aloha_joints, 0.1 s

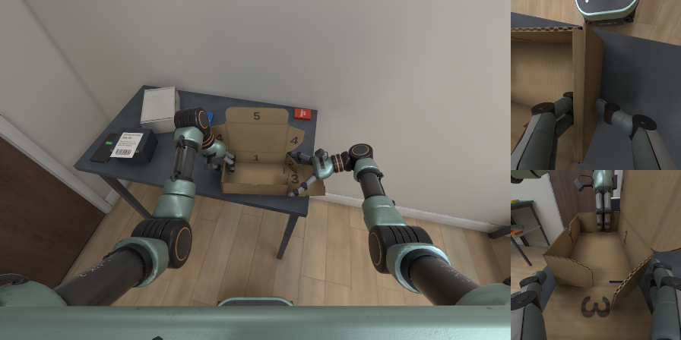R joints 29 10 51 77 -93 -12, 548 -115 813, -2 93 -36, 100 2 0, 126, tips 0 -80 142, 12 79 144, -12 79 144. L joints 31 -9 72 9 -102 -86, 574 107 805, 0 -27 -96, 3 96 -27, 3, tips 0 6 141, 12 -14 144, -12 -14 143. Torso joints 694. Base. Head 0 55. Camera 124 0 1445, 57 0 -82, 0 -100 0
[0.545, -0.150, 1.255, 0.150, -1.783, -1.493, 0.02, 0.000, 0.006, 0.141, 0.012, -0.014, 0.144, -0.012, -0.014, 0.143, 0.501, 0.177, 0.885, 1.347, -1.627, -0.210, 1.00, 0.000, -0.080, 0.142, 0.012, 0.079, 0.144, -0.012, 0.079, 0.144, 0.694, 0.000, 0.000, 0.000, -0.001, 0.960]

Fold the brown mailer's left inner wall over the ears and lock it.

[0.545, -0.150, 1.234, 0.149, -1.766, -1.494, 0.00, 0.000, -0.009, 0.133, 0.012, 0.001, 0.138, -0.012, 0.003, 0.136, 0.454, 0.231, 0.977, 1.379, -1.625, -0.157, 1.00, 0.000, -0.080, 0.143, 0.012, 0.078, 0.144, -0.012, 0.079, 0.144, 0.693, 0.000, 0.000, 0.000, 0.000, 0.960]
